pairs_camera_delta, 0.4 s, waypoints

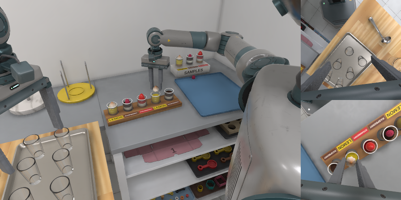R 30 -66 1035, 4 83 56, -94 -16 31, 33. L -259 97 450, 4 83 56, -37 53 -76, 128. Base. Camera 637, -4 -83 -56

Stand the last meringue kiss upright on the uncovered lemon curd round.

R: position x=-3 y=+8 z=+3 rotation rx=+0.4 ry=+0.0 rz=+0.5 grip=-1 | L: position x=+1 y=+0 z=+0 rotation rx=+0.1 ry=+0.0 rz=+0.0 | base forward=+0 left=+0 turn_left=+0.0
